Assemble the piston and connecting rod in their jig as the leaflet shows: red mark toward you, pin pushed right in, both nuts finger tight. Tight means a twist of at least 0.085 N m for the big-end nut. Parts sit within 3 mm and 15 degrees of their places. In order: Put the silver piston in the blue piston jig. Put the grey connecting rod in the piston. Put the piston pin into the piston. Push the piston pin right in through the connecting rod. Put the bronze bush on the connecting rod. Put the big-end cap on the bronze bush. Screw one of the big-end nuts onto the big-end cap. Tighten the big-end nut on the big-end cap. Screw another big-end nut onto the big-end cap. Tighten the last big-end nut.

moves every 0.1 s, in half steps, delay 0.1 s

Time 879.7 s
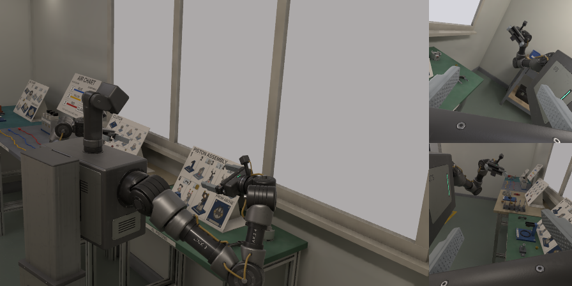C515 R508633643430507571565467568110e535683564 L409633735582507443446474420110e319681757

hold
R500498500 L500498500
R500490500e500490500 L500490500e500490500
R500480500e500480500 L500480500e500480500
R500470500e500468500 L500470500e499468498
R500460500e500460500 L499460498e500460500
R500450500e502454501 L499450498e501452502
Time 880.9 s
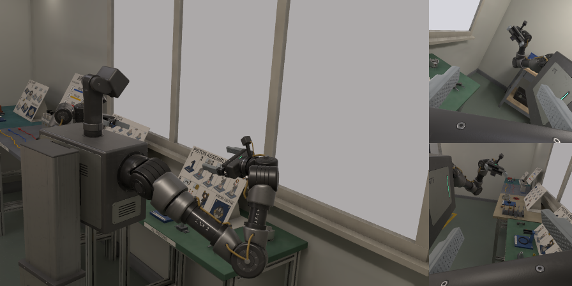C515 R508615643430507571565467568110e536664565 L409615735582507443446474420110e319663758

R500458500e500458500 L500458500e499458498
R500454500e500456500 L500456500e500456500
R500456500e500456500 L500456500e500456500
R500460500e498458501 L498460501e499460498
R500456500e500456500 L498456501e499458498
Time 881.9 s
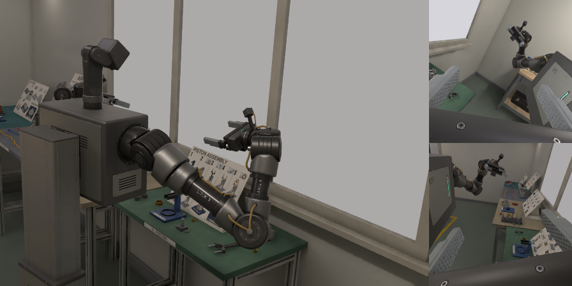C515 R508592643430507571565467568110e536642565 L409592735582507443446474420110e319640758

R500456500e500456500 L499458498e500458500
R500458500e500458500 L500458500e500458500
R500458500e500458500 L500456500e500456500
R500458500e500458500 L500456500e500456500
R500458500e500458500 L500458500e500458500
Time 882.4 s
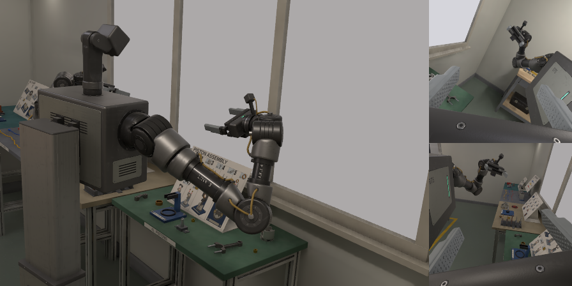C515 R508581643430507571565467568110e536631565 L409581735582507443446474420110e319629758

R500460500e498460501 L500460500e499460498
R500466500e496464499 L500466500e498464494
R500476500e493472498 L500476500e498472492
R499488498 L500488500
hold
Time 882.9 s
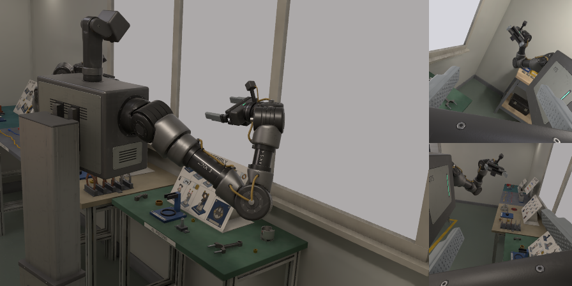C515 R508573643430507571565467568110e535623564 L409573735582507443446474420110e319621757

R500498500
hold
hold
hold
hold
B500500496
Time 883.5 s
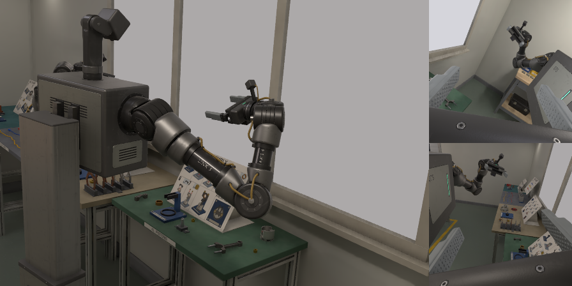C515 R508573643430507571565467568110e535623564 L409573735582507443446474420110e319621757

B500500489
B500500480
B500500471
B500500464
B500500456
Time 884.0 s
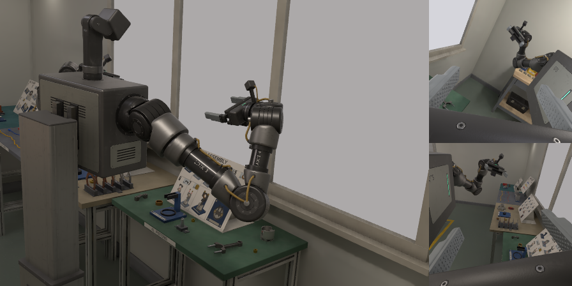C515 R509573635435507575570467564110e529623553 L416573734578507438441474424110e330621763

L501498498 B500500450
R499500498 B500500443
L502500499 B500500437
B500500432
B500500428
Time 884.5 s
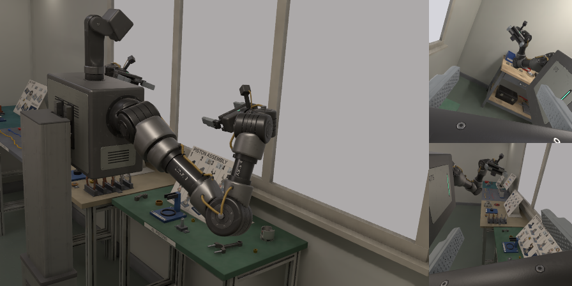C515 R508573612452507587581467548110e510623527 L438573728563507423426474437110e361621775

R499498498 B500500425
R499498498 B500500420
B500500418
B500500417
B500500416
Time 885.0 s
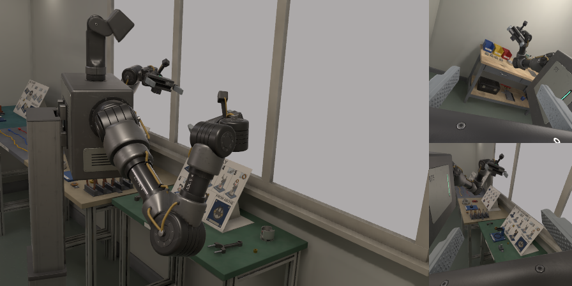C515 R499573581479507598592467522110e475623498 L465573712538507408411474461110e406621779

B500500417
R498500501 B500500418
B500500419
B500500422
B500500424
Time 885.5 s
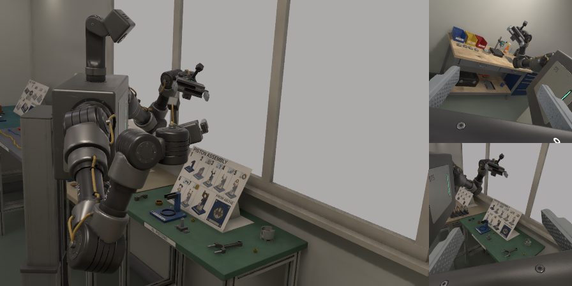C515 R480573553510507599594467493110e432623481 L487573688508507401404474490110e451621770

B500500429
B500500435
B500500439
B500500445
B500500452
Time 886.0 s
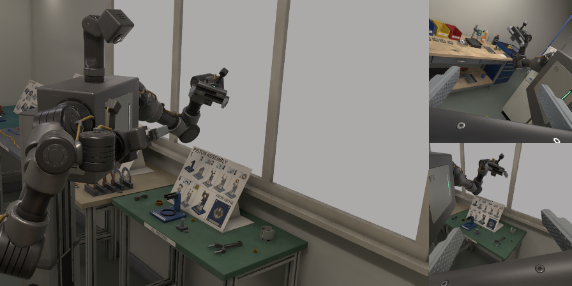C515 R458573535534507594589467470110e396623477 L499573664483507402405474514110e483621753

B500500460
B500500468
R503498503 L499500502 B500500475
B500500483
L499500504 B500500491
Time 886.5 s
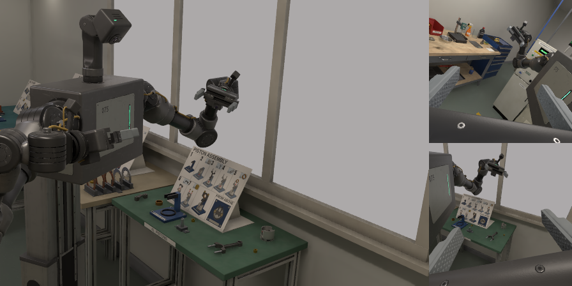C515 R446573528546507589585467459110e379623479 L503573651471507405407474526110e497621743

R501500502 B504500497
B514500501
B528500501
B541500501
B551500500
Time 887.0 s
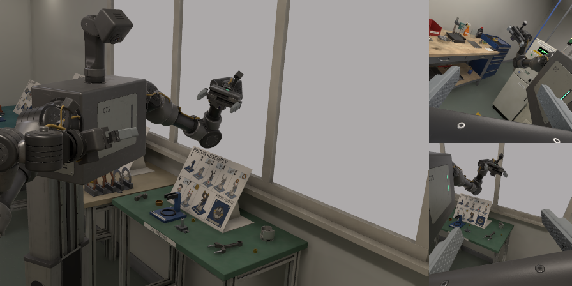C515 R451572525547507588584466458110e388623475 L509572648470507405407475527110e507621738

B559500500
B562500500
R500500500 B560500500
B556500500
B549500500
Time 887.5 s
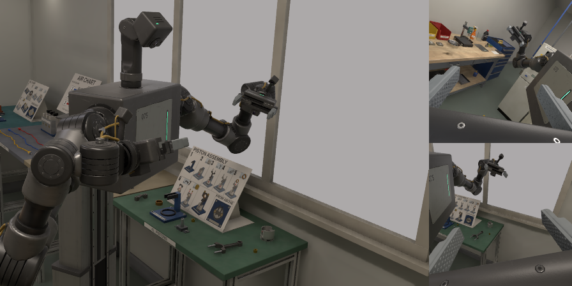C515 R482573513547507588584467458110e418623463 L540573635470507405407474527110e537621727

B537500500
B524500500
B511500501
B502500505
B499500512
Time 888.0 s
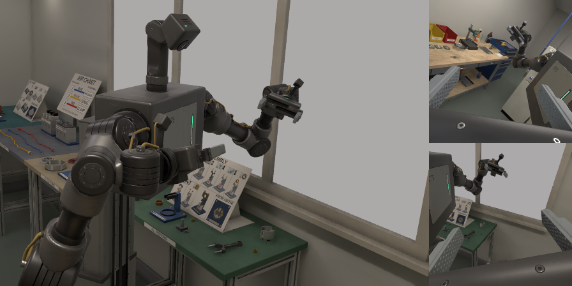C515 R496573507546507588585467458110e429623458 L554573630470507405407474527110e547621723

B499500522
B500500531
R510502499 B500500540
B500500548
R499498504 L497498505 B500500555
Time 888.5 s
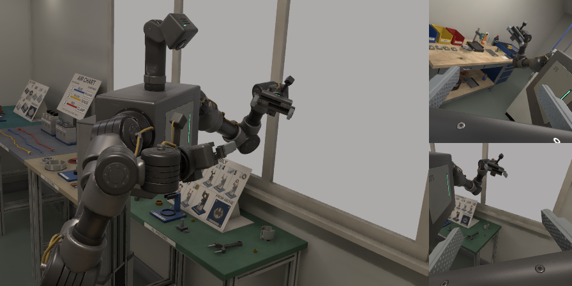C515 R506573513537507593589467467110e448623457 L550573641481507402405474517110e531621734

B500500561
B500500568
B500500573
B500500576
B500500578
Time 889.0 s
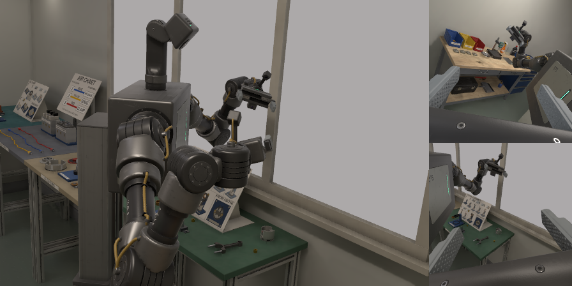C515 R527573531513507599594467490110e486623462 L538572666505507400404474493110e496621751

B500500581
L496500501 B500500582
R498500501 B500500584
B500500581
B500500579
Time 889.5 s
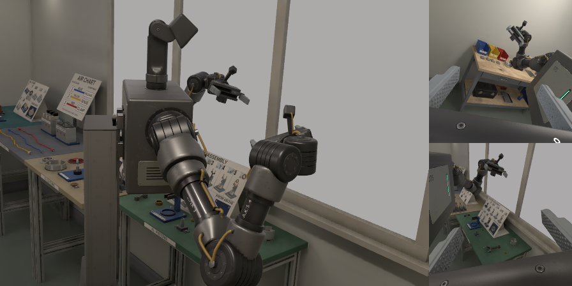C515 R547573558482507598592467519110e529623481 L517573690535507407410474464110e451621759

B500500577
B500500572
B500500567
B500500561
B500500554
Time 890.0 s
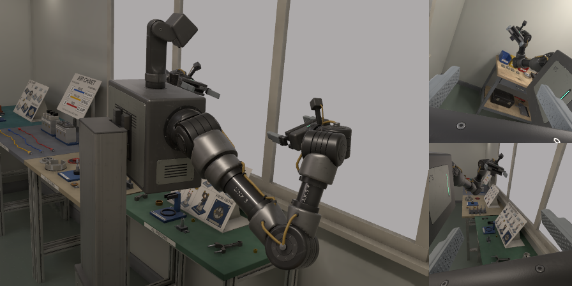C515 R556573584459507591585467541110e555623501 L494573705557507418422474443110e418621756

R501500498 B500500548
B500500538
L501500498 B500500530
B500500521
R501500496 B500500512
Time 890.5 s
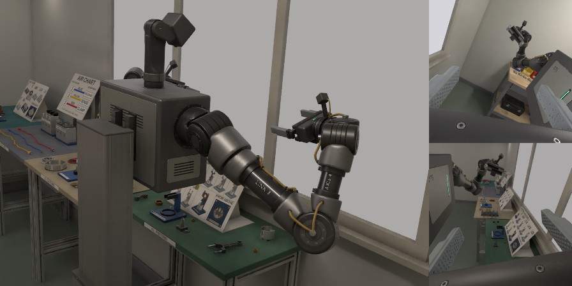C515 R559573603444507582576467555110e572623522 L477573711570507429433474431110e392622748

L504498499
hold
hold
hold
L498500501
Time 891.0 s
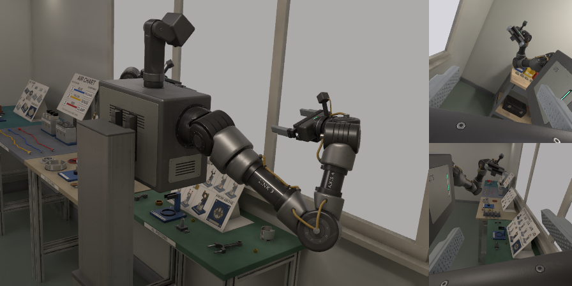C515 R559573604442507582576467556110e572623523 L476572711571507430434474430110e391621748

hold
hold
hold
L520526502500500500473
L540556507501498502500
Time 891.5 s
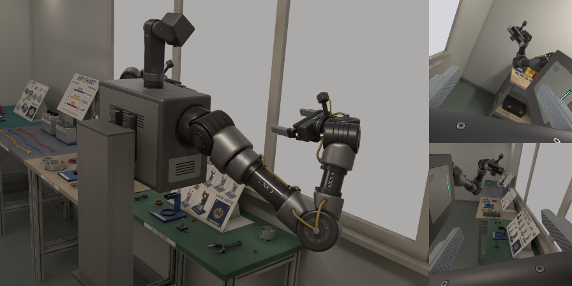C515 R559573604443507582576467556110e572623523 L477574712571507430434474430109e391622748

L555580510501496504500
L564592512504494505500
L569598513504494505500
L569600513504492507500
L568602511505490509500
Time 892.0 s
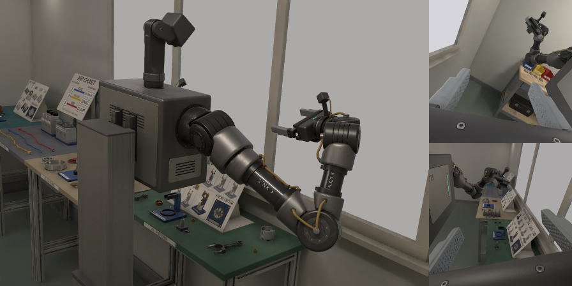C515 R559573604443507582576467556110e572623522 L493597714574511433437473427083e397630744

L568602511507486510500e534538481
L570602510507484510500
L569600508508484512500
L569602508508484514500
L569602508508482514500
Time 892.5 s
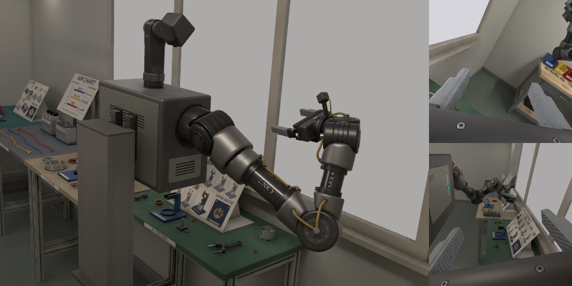C515 R559573604443507582576467556110e572623523 L511622717579522443449472419083e406639740

L569602506508480514500
L569602506509478516500
L567602507512478517500
L567604507512478517500e548536465
L566604505512476519500
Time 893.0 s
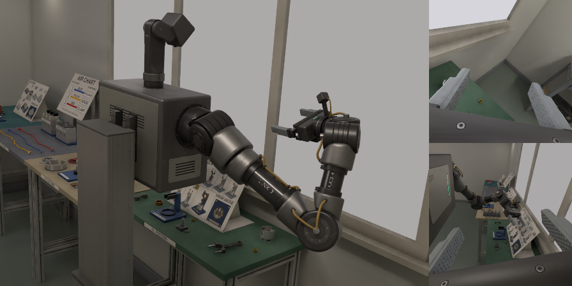C515 R559573604443507582576467556110e572623523 L528648718584537459467473409083e416648733

L566604505512474519500
L564604506512474519500
L562604506512474519500
L562604506515474521500
L562606504515474523500
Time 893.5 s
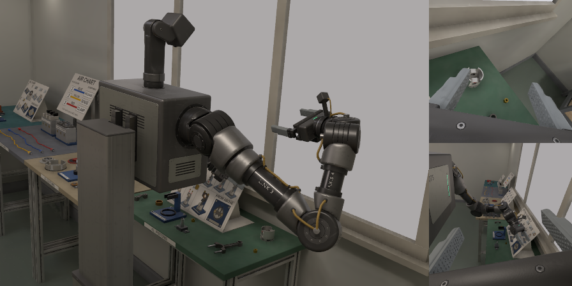C515 R559573604443507582576467556110e572623522 L544675719582554481491480403083e429655722

L562604504515472523500e558526443
L561604507515472523500e561522440
L559606507517470522500
L557602508517472522500
L546588507515474521500
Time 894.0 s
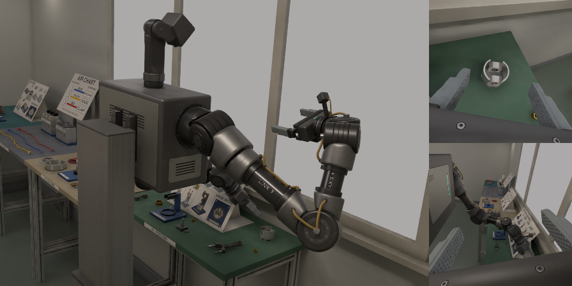C515 R559573604443507582576467556110e572623522 L559702720571570506516493402083e445659709

L536566508513480517500
L521538506
L506514505503494503500
L499500504
hold
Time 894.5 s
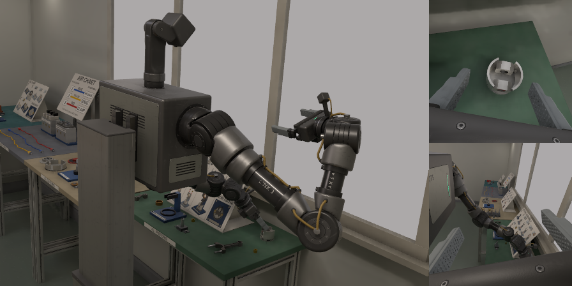C515 R559573604443507582576467556110e572623523 L564711721564575517525500403083e452658706

hold
hold
L508512493
L515524487
L522534491500498500500
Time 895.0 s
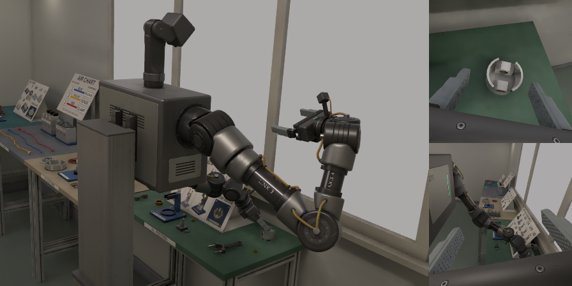C515 R559573604443507582576467556110e572623522 L566713720564575517525500403083e454657705

L528536502
L534540508
L534536508
L521524506
hold
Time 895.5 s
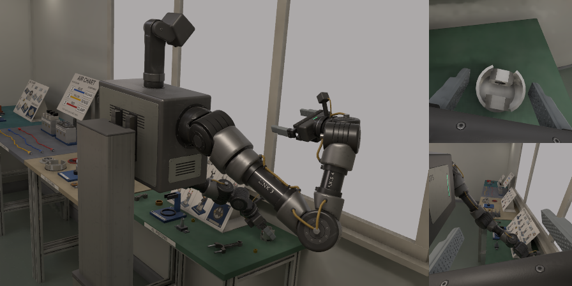C515 R559573604443507582576467556110e572623522 L573722721564575517526500403083e466653702

hold
L498498499499500498460
L498500501500500500460
L500502500500500500460
L502500499500500500460
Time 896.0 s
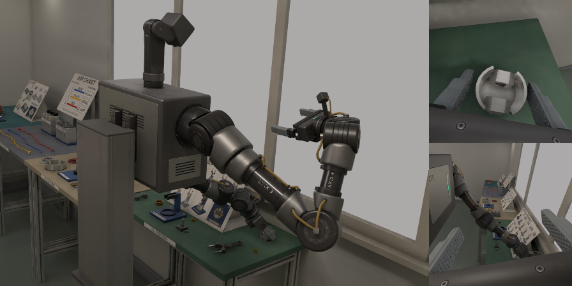C515 R559573604443507582576467556110e572623523 L573722721565574517526500403060e466653702

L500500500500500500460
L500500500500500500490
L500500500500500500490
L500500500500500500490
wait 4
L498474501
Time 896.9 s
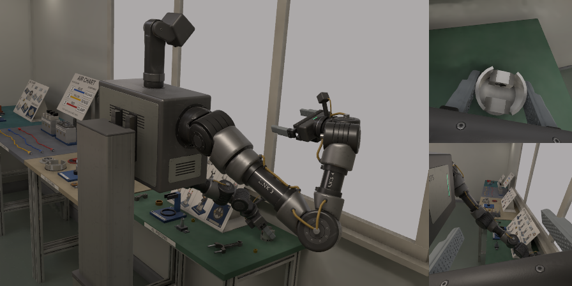C515 R559573604443507582576467556110e572623523 L573722721565574518526500403058e466653702

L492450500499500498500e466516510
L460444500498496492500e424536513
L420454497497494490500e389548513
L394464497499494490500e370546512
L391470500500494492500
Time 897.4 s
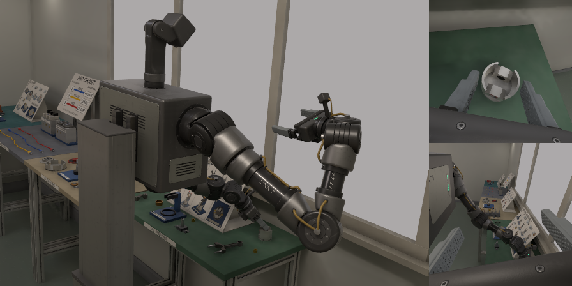C515 R559573604442507582576467556110e572623523 L560711721568571519529498404055e446661705

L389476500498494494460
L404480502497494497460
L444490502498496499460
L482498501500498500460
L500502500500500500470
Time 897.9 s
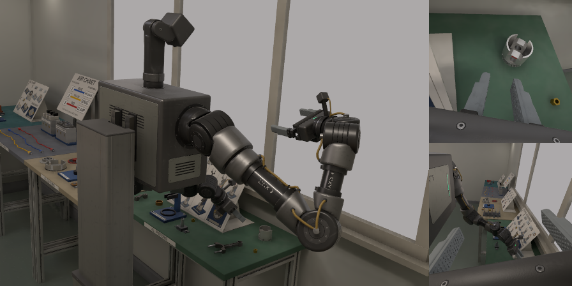C515 R559573604443507582576467556110e572623523 L541706721569569521533496406016e426664707

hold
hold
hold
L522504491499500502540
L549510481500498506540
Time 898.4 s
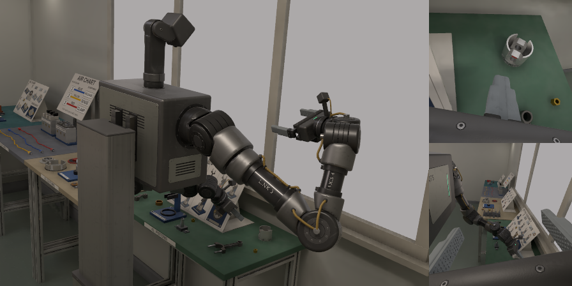C515 R559573604443507582576467556110e572623523 L543707720569570521533495406000e428664706

L573516478501496510540
L581518484501496510540
L573516499502496508540
L555514508504496505539
L528510510503496503500
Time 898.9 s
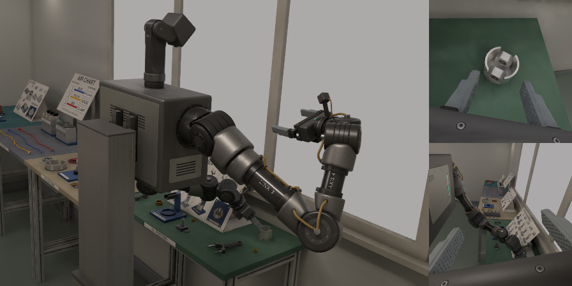C515 R559573604443507582576467556110e572623523 L561711718563574524536499407073e449661704

hold
hold
hold
hold
L507508504
